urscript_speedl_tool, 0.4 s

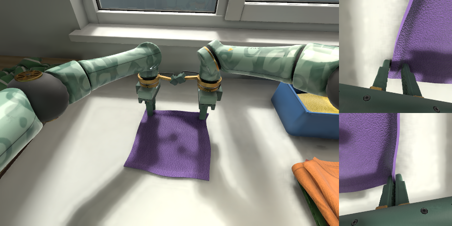R 116 422 399, 0 100 -5, 10 5 99, 3. L -69 446 448, -2 100 -6, -21 -6 -98, 24. Base. Head 6 46. Camera 461, 0 72 70, 100 0 0

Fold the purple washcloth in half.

speedl(in_tool([0.000, 0.000, 0.000, 0.00, 0.00, 0.00]), a=5) # right
rq_move(255) # right
speedl(in_tool([0.000, 0.012, 0.002, -0.01, 0.00, 0.00]), a=5) # left
rq_move(228) # left
set_base([0.000, 0.000, 0.000])
set_head([0.00, 0.00])
